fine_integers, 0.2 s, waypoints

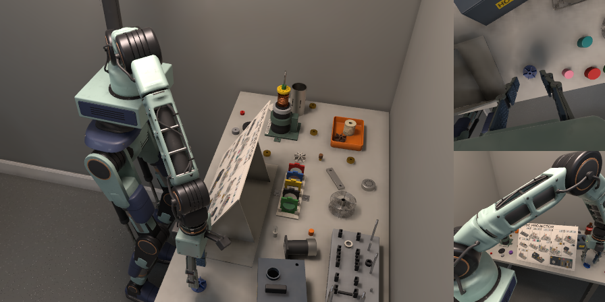R 410 -468 65, 1 0 -100, 6 -100 0, 56. Base. Camera 697 -1123 1109, -22 71 -66, 95 30 0
40988,-46776,6488,31400,867,83,5595,0,0,0

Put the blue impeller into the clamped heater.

40926,-46775,5930,31401,1051,111,5595,12,20,0
